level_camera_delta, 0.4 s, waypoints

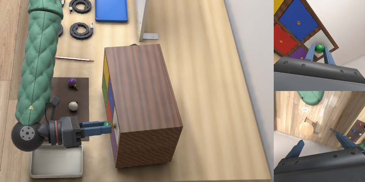R -582 822 759, 0 100 0, 79 0 61, 110. L 24 1056 664, 98 0 18, 14 -62 -77, 29. Camera 1222, 8 80 60, 99 -10 0

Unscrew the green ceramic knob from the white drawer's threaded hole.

R500500499500500500500 L501500500390500480497
